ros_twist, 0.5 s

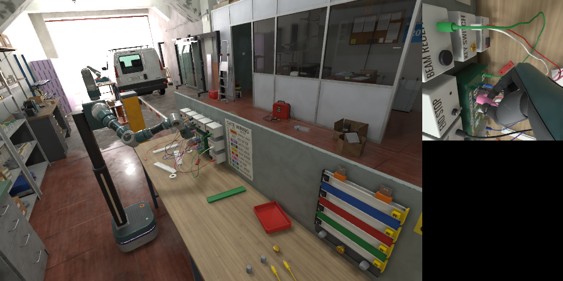R 605 -492 1173, 66 68 -31, 0 -41 -91, 2, tips 18 34 124, 16 58 125, 7 45 63, -10 43 56, -22 42 51. Base. Camera 87 -1814 1763, 40 80 -44, 86 -49 -11

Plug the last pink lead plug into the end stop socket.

twist: {linear: {x: 0.080, y: 0.021, z: -0.011}, angular: {x: 0.00, y: 0.07, z: 0.16}}
gripper: {position: 0.000}
thumb: {thumb_x: -0.005, thumb_y: -0.020, thumb_z: 0.008}
index: {index_x: -0.002, index_y: 0.017, index_z: 0.008}
middle: {middle_x: 0.000, middle_y: 0.000, middle_z: 0.000}
ring: {ring_x: 0.000, ring_y: 0.000, ring_z: 0.000}
little: {little_x: 0.000, little_y: 0.000, little_z: 0.000}
cmd_vel: {linear: {x: 0.000, y: 0.000}, angular: {z: 0.000}}
